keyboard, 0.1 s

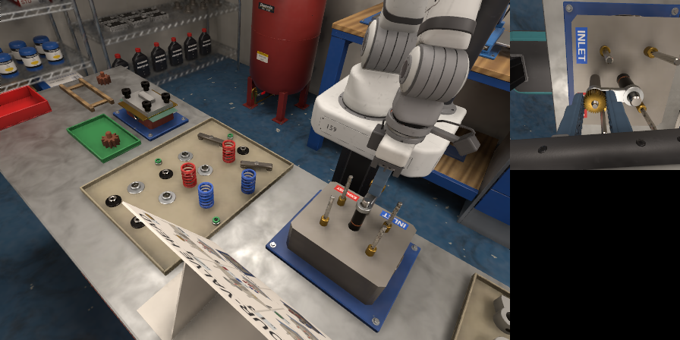R 261 399 404, 0 100 0, -56 0 -83, 26. Base. Camera 570, 4 68 73, 100 -6 0

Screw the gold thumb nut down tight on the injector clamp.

> e11 x26
